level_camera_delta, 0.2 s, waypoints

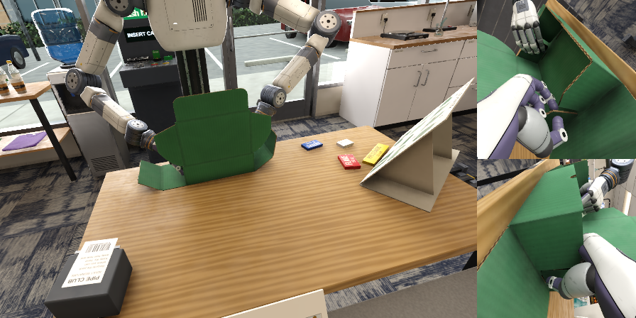R -231 501 755, 35 74 -58, 93 -24 27, 0, tips 15 38 125, 22 50 125, 4 53 125, -12 56 122, -28 60 109. L 6 482 822, 4 96 -27, 97 3 26, 3, tips 18 -34 106, 19 -59 107, 6 -44 63, -10 -42 57, -22 -42 52. Base. Camera 528, -4 53 85, 100 7 0

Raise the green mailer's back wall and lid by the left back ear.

R501501500500500499500t502518493i499490496m500496498r501496498l500498500 L500500499500500500506t500504501i500496500m500500506r500502505l501502504 B500500500
